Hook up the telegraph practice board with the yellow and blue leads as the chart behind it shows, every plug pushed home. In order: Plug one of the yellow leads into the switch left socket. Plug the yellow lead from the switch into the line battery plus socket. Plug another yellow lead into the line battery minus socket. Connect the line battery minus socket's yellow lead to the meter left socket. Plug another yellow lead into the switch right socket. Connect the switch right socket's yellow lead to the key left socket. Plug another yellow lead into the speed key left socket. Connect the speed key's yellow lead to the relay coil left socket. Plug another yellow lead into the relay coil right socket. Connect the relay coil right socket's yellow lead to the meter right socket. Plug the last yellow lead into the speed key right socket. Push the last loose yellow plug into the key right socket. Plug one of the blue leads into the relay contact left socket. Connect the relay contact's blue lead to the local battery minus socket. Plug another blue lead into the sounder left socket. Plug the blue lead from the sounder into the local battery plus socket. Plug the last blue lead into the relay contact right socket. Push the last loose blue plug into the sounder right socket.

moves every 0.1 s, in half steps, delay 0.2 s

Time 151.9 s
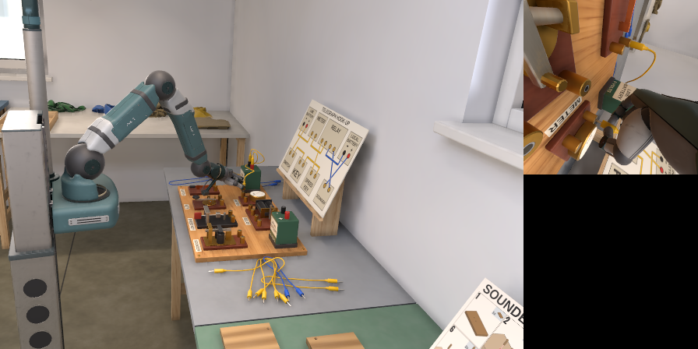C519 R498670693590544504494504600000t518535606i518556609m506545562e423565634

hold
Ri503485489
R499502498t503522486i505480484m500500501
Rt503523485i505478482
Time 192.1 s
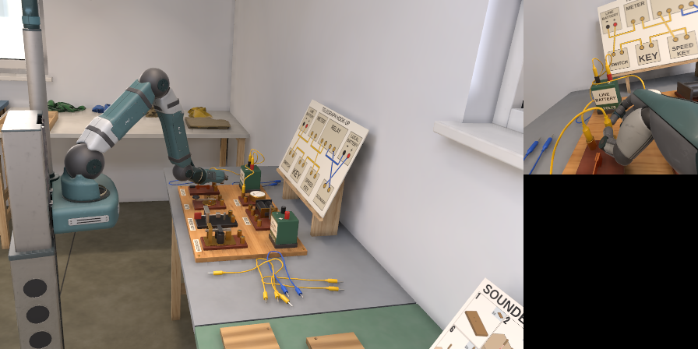C519 R466672707500557582600493505001t518535607i518558608m507545563e418564638

hold
R501502502t502524482i505479486
R501504502t502525481i505478485
R500506500i505477484
R502508499
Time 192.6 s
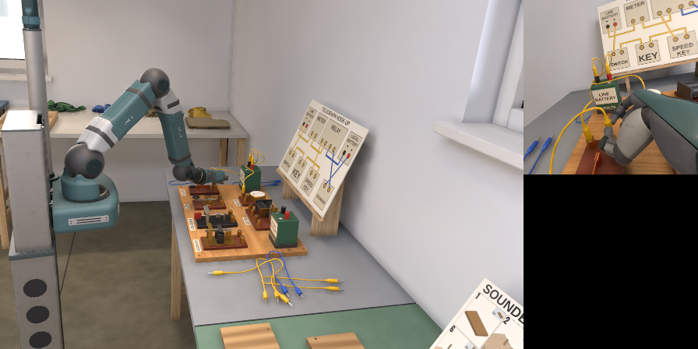C519 R466672707500557582600493505001t518535607i518558608m507545563e418564638

R503510501
R501510502
R501512502
R501516502
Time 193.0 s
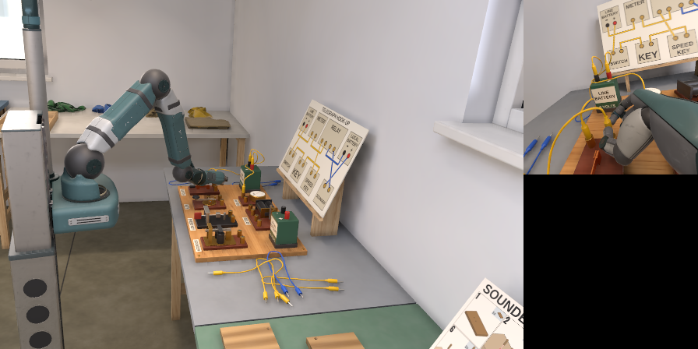C519 R466673707500557582600493505001t518535607i519558609m507545563e418565638

R500520500
R501520502
R501518502
R501518502
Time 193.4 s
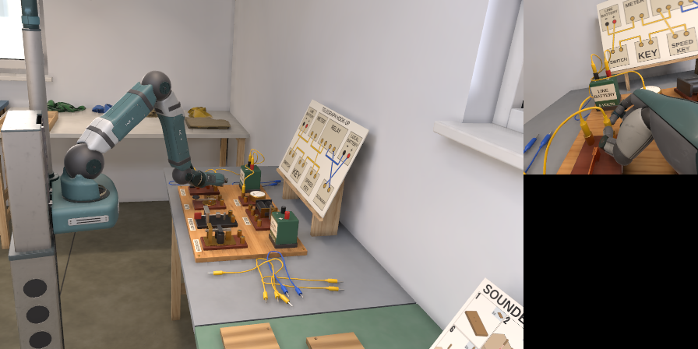C519 R466675707500557582600493505001t519536606i519558609m507545563e419566639

R502520504t502524483i505476481
hold
R500518504
hold
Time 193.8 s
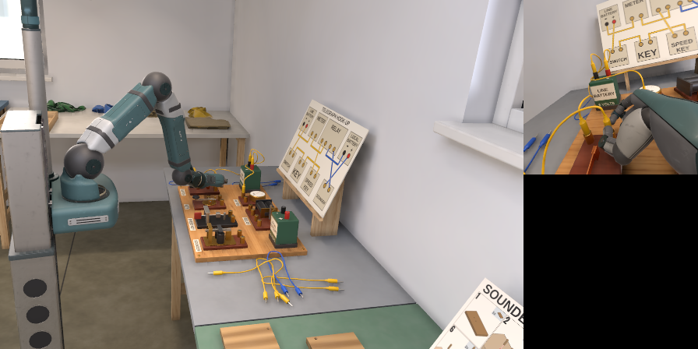C519 R466675707500557582600493504001t520536606i519558609m507545563e420567640

R500516504
R502510504
R504506503
R504500503
R502496504
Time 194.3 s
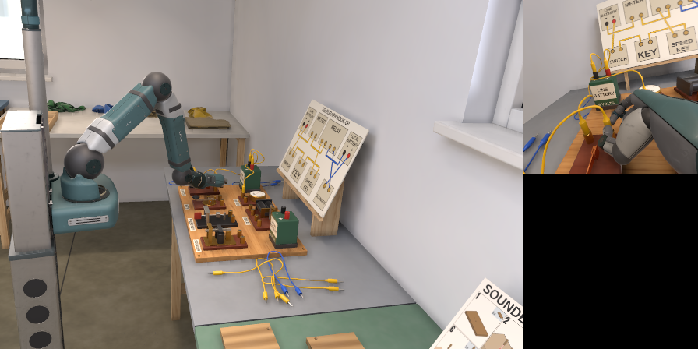C519 R466675707500557582600493505001t520536606i519558609m507545563e420567640

R502496504
R502494504
hold
hold
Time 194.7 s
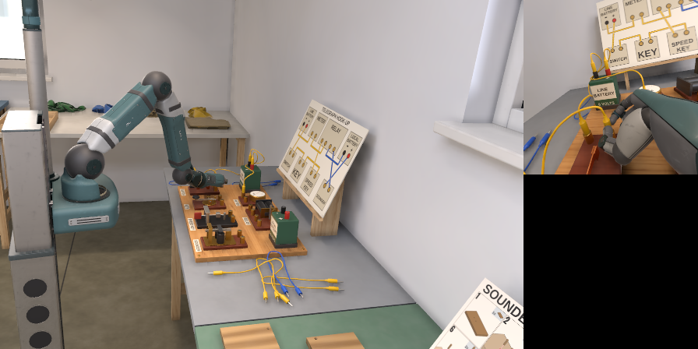C519 R466675707500557582600494505001t520536606i518558609m507545563e419566639

R500500500500500500500
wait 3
Rt501519488i504481487
Rt500507496i501493496
Rt500499500i500501500
Rt500497500i500503500
Rt501495501i500506500
Rt499491502i499509499m500499505
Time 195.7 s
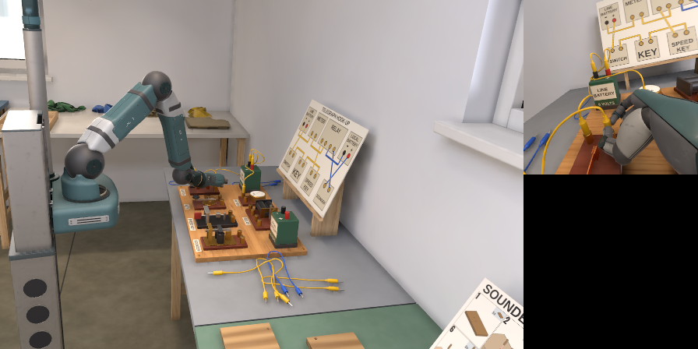C519 R466675707500557582600494505002t519535606i518558609m507545563e419566639

Rt498495500i499506499m500498507
Ri499502499m500499507
Rm500500506
hold
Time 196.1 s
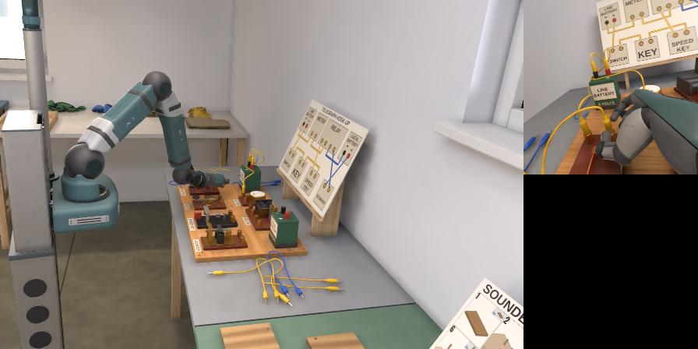C519 R466675707500557582600494505012t518528607i517567608m507543569e419566639

R501498497
R502484487502502499500m499500501
R501466477502504499500
R497444479500502500500m500500501
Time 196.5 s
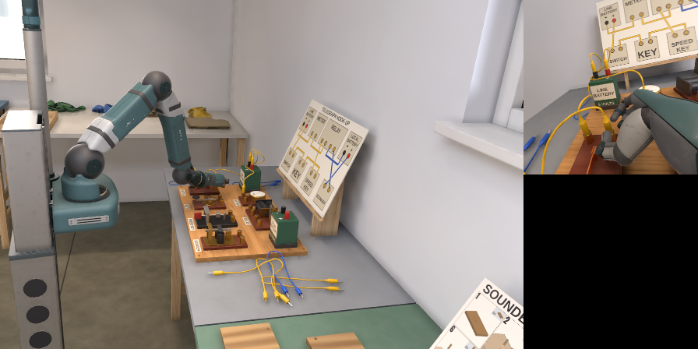C519 R466675706500557582600494504012t518528606i517566608m507543573e419566639

R493428492497500499500
R485426531496492500500
R477430570491484500500
R473444592486480499500
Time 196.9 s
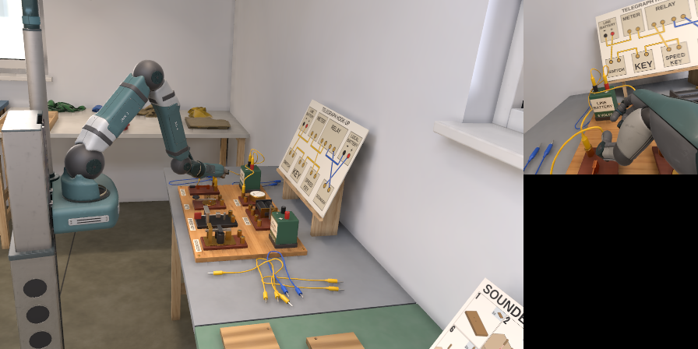C519 R466662703501558582600493504012t518528606i517566608m506543574e414557632

R469458599483478498500
R469476601480476497500
R468494604479476495500
R467512607479476495500
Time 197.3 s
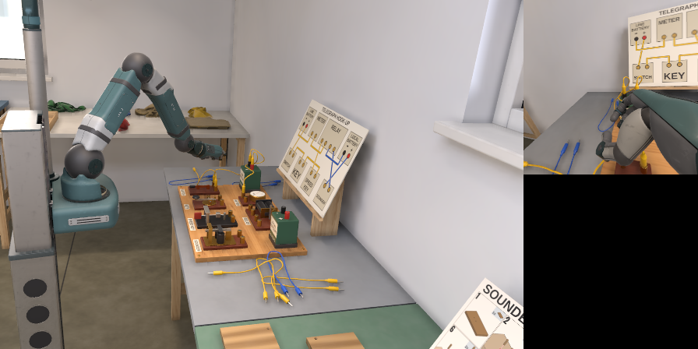C519 R459651723489566574598494520012t518528606i517566608m506543574e406552631

R468524604479476495500
R468536600481476494500
R470548596483478493500
R473558592484480495500
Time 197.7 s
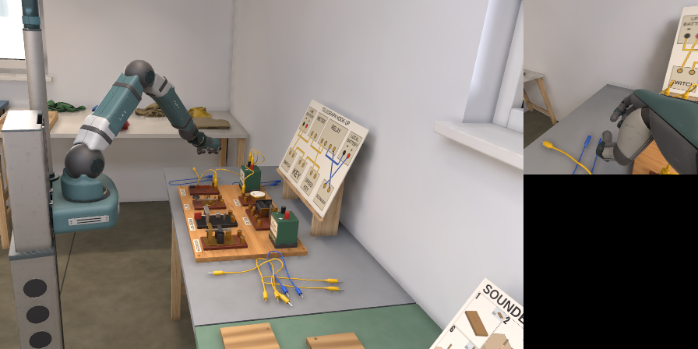C519 R452655745480578559592495538012t518528606i517566608m506543574e405558641

R473564588486482496500
R477562574492486498500
R481556558496492497500
R488544541500494500500
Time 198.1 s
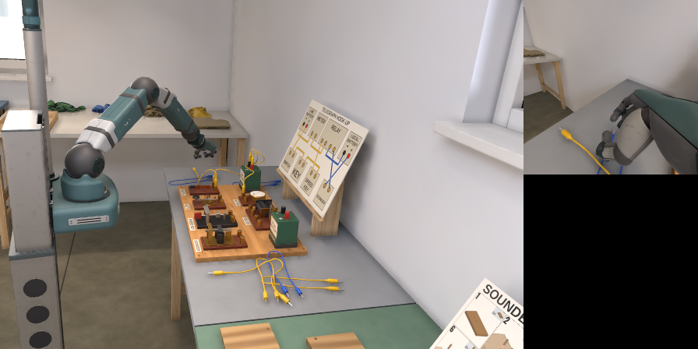C519 R445667765474585546585498552012t518528606i517566608m506543574e406574655

R492532527
R495518516
R498512508
R500506504
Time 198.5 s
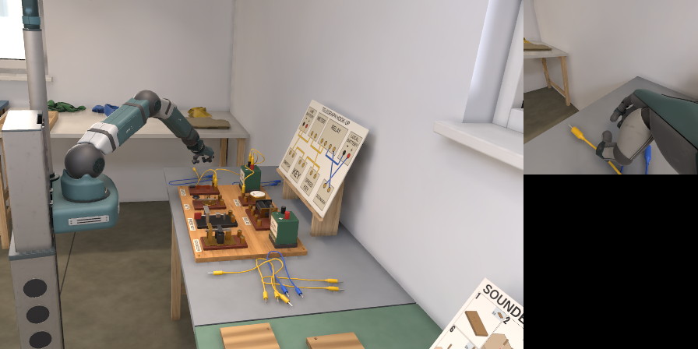C519 R443676773473586544583498555012t518528606i517566608m506543574e406586662

hold
hold
hold
R489508513500496500500t500499500i500501500
R477518529500494500500
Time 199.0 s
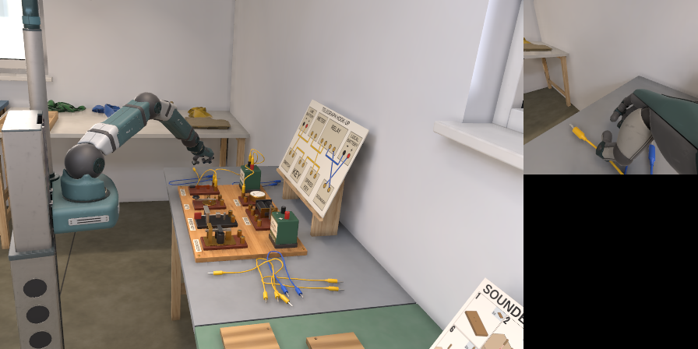C519 R443677774473585544583498555012t518528606i517566608m506543574e406588663

R471526539500494500500
R468530542500494500500
R469536540500494500500
R475540534500494500500
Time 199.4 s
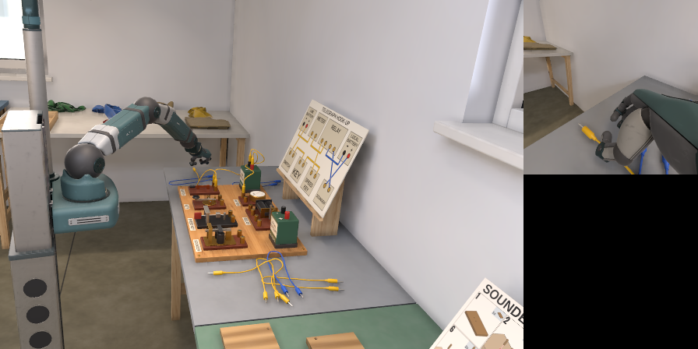C519 R438680779472586543581498558013t518527606i517567608m506543574e404594665

R487534518
R496522505
R497514499
R500510500
